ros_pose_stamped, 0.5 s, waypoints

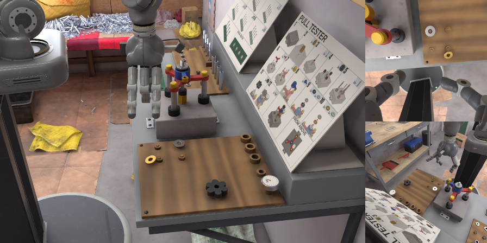R 376 -168 177, 0 1 -100, -27 -96 -1, 60, tips 0 -50 175, 30 125 157, 0 34 161, -30 124 157. Camera 220 -1124 716, 22 81 -55, 97 -26 0
pose: {position: {x: 0.3762, y: -0.1682, z: 0.1770}, orientation: {x: -0.991, y: 0.137, z: -0.002, w: 0.003}}
gripper: {position: 0.0605}
thumb: {thumb_x: 0.0000, thumb_y: -0.0499, thumb_z: 0.1750}
index: {index_x: 0.0303, index_y: 0.1246, index_z: 0.1571}
middle: {middle_x: 0.0000, middle_y: 0.0339, middle_z: 0.1613}
ring: {ring_x: -0.0303, ring_y: 0.1243, ring_z: 0.1571}

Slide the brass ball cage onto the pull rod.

pose: {position: {x: 0.3606, y: -0.2261, z: 0.1570}, orientation: {x: -0.998, y: 0.068, z: -0.002, w: 0.002}}
gripper: {position: 0.0439}
thumb: {thumb_x: 0.0000, thumb_y: -0.0393, thumb_z: 0.1654}
index: {index_x: 0.0303, index_y: 0.1231, index_z: 0.1587}
middle: {middle_x: 0.0000, middle_y: 0.0298, middle_z: 0.1589}
ring: {ring_x: -0.0303, ring_y: 0.1219, ring_z: 0.1591}
